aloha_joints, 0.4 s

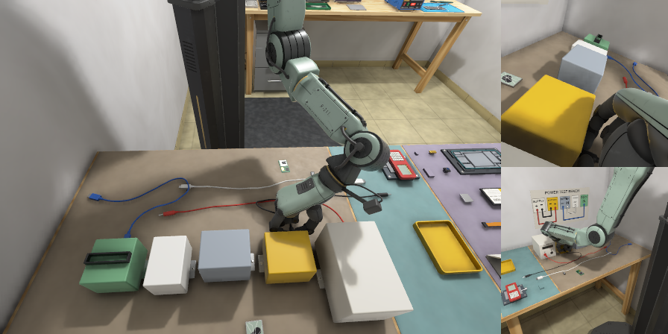R joints 34 14 73 -40 -91 121, 419 -406 25, 14 -22 -96, -85 -53 0, 0, tips 21 42 128, 27 69 132, 8 54 76, -14 52 67. Torso joints 729. Base. Camera 453 -673 564, -33 56 -76, 84 54 3
[0.587, 0.243, 1.281, -0.692, -1.581, 2.104, 0.00, 0.021, 0.042, 0.128, 0.027, 0.069, 0.132, 0.008, 0.054, 0.076, -0.014, 0.052, 0.067, 0.729, 0.000, 0.000, 0.000]

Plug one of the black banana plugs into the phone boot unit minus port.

[0.587, 0.244, 1.278, -0.692, -1.580, 2.104, 0.09, 0.021, 0.036, 0.129, 0.024, 0.077, 0.131, 0.008, 0.053, 0.083, -0.014, 0.048, 0.075, 0.729, 0.000, 0.000, 0.000]
